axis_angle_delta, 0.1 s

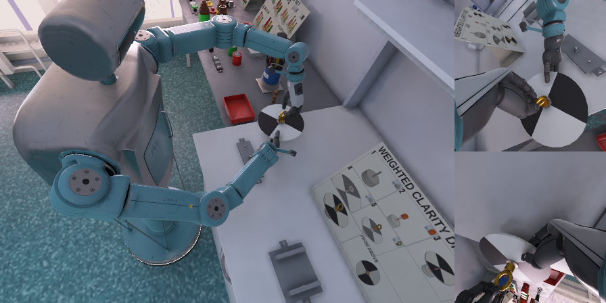R 555 200 51, 30 95 1, 0 1 -100, 0, tips 15 36 123, 21 49 124, 4 50 124. L 575 267 133, -12 22 -97, -48 84 25, 12, tips 14 -34 124, 21 -60 125, 4 -61 125. Base. Camera 346 -426 825, 1 56 -83, 100 7 5

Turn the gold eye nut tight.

right position: 0.1 0.0 0.0; thumb: 0.4 3.1 -1.5; index: -0.3 -2.5 -1.5; middle: 0.0 -0.8 -0.4
left position: 0.0 0.1 0.8; rotation: 0.00 0.00 1.00 30.0; gripper: 1.3; thumb: 0.0 0.1 0.1; index: 0.0 -0.1 0.0; middle: 0.0 -0.1 0.0
base: 0.0 0.0 0.0
